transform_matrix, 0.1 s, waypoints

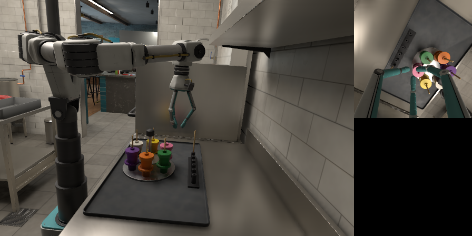R 596 -193 204, 0 1 -100, -100 -2 0, 22, tips 0 -17 199, 15 8 199, -15 9 200. Base. Camera 639 -1027 462, -6 96 -26, 100 8 6
matrix: 0.018 -1.000 -0.003 0.596 -1.000 -0.018 0.005 -0.193 -0.005 0.003 -1.000 0.204; gripper: 0.022; thumb: 0.000 -0.017 0.199; index: 0.015 0.008 0.199; middle: -0.015 0.009 0.200
base: 0.000 0.000 0.000

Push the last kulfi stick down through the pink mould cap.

matrix: 0.036 -0.999 0.011 0.655 -0.999 -0.036 0.004 -0.123 -0.003 -0.011 -1.000 0.188
